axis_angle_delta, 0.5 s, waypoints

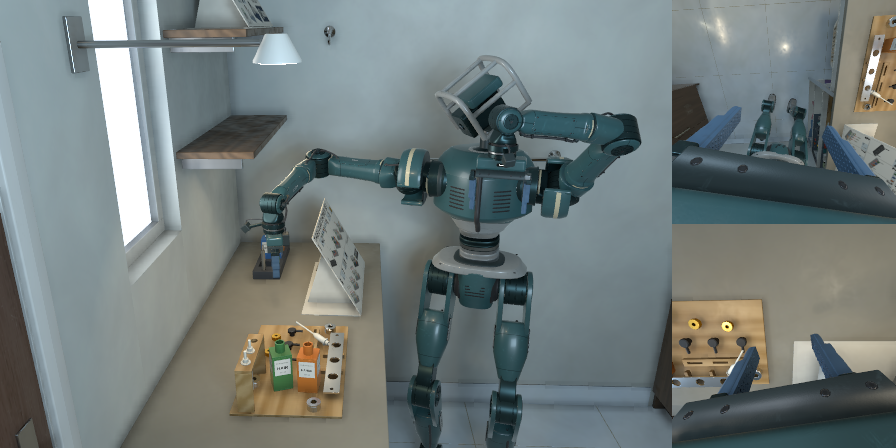R 335 -574 976, 0 -1 -100, -88 -47 0, 70. L 411 68 1261, 0 0 -100, 0 -100 0, 110. Base. Camera 1765 135 1683, -89 -32 -34, -33 94 -1

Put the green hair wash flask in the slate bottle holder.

right position: 16.1 9.1 0.0; rotation: 0.07 0.06 1.00 4.9
left position: 0.0 0.0 0.0
base: 0.0 0.0 0.0
